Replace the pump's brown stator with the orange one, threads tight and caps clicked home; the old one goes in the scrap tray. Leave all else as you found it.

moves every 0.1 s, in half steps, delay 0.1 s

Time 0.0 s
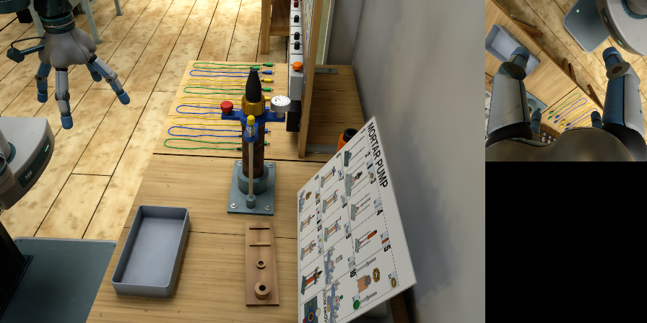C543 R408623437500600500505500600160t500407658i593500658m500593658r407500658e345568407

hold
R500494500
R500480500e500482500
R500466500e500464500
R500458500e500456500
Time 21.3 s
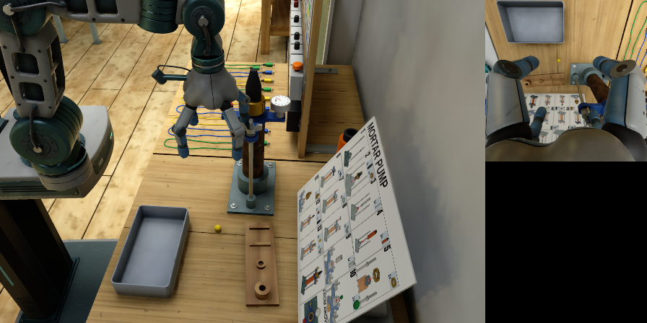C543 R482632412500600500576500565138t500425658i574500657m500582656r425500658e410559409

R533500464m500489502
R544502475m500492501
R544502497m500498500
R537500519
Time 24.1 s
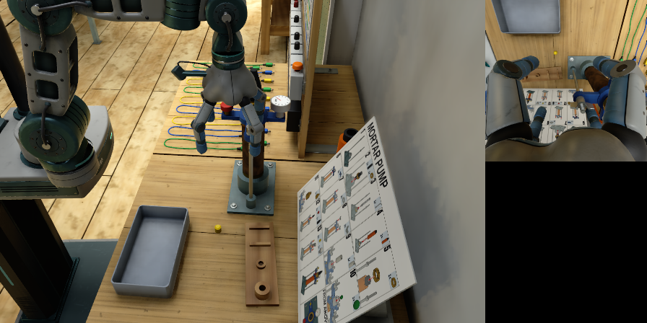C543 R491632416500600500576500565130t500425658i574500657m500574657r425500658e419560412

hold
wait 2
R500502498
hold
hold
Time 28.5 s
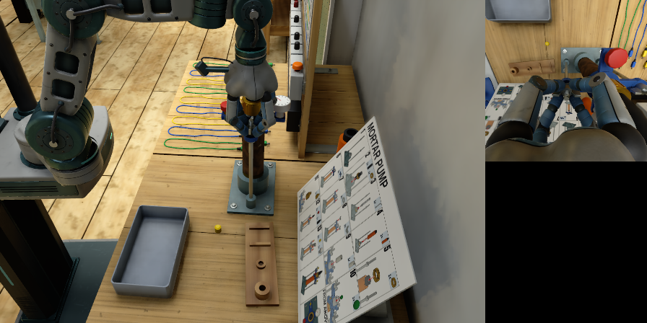C543 R501633423500600500576500565014t500485656i517500654m500518655r483500655e430563415

Rt500515491
Ri482500490
hold
hold
R502498502
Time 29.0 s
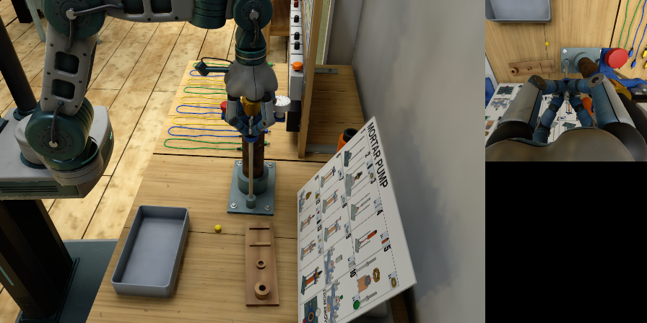C543 R501633423500600500576500565013t500486656i516500654m500518655r484500654e430563415

R502496502
R502492502
R502490502
R502484502
R502478502
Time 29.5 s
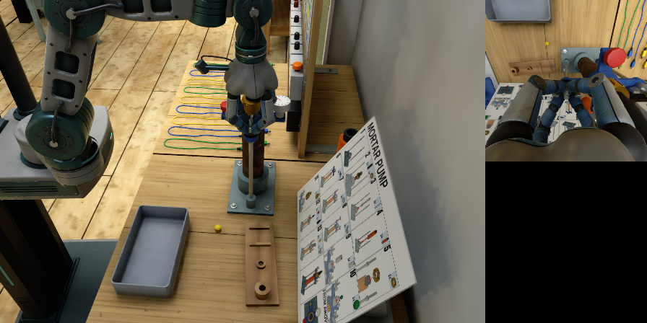C543 R501632423500600500576500565013t500486656i516500654m500518655r484500654e430563416

R502472502
R502466500
R498458494
R495458484
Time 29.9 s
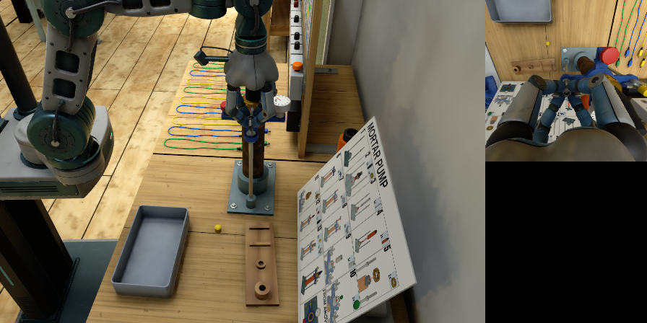C543 R501627423500600500576500565013t500486656i516500654m500518655r484500654e430563416

R483480459
R472508434
R465536419
R463558419
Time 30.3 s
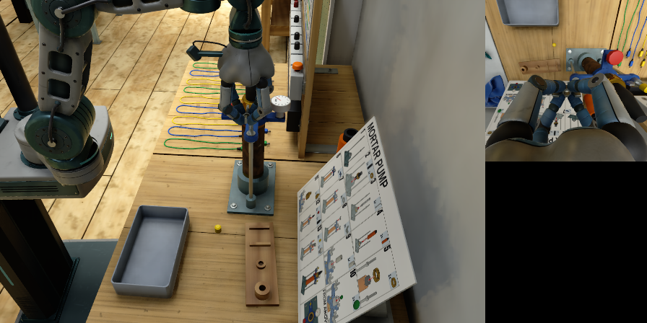C543 R498623415500600500576500565013t500486656i516500654m500518655r484500654e426562413

R465578431
R466588442
R469594450
R471598456
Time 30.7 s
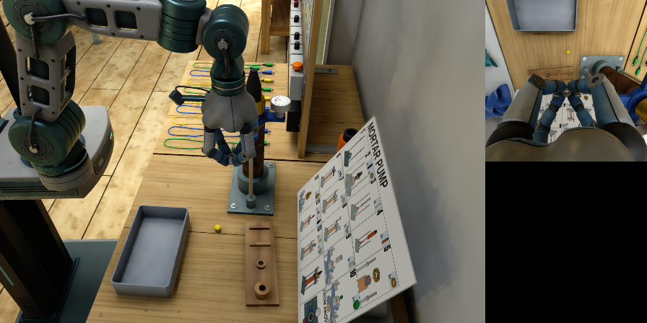C543 R490639400500600500576500565013t500486656i516500654m500518655r484500654e420562406

R473602460t500514492i482499490m500479488r518499490
R474604464
R474604466e518520475
R476606468i482499490r518499490e524524474
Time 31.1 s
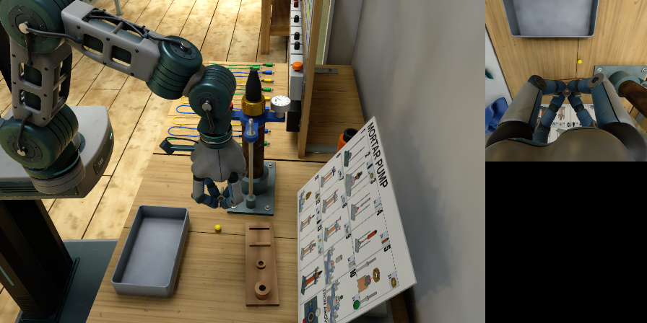C543 R484663390500600500576500565013t500486656i516500654m500518655r484500654e422565400

R480606473i482499490r518499490e534528476
R483606479i482499490r518499490
R489594487i482499490r518499490
R494576494i482499490r518499490
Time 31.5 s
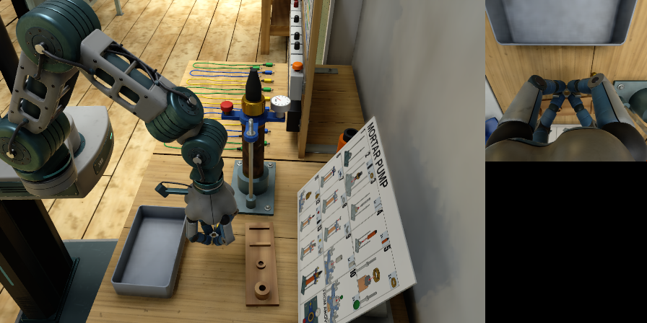C543 R480684385499600500576500565013t500486656i516500654m500518655r484500654e428570396

R498550498i482499490r518499490
R500530500t500511494i486499492m500484491r514499492
R500514500t500504499i495500498m500494498r505500498
Rt500499500i501500500m500501500r499500500
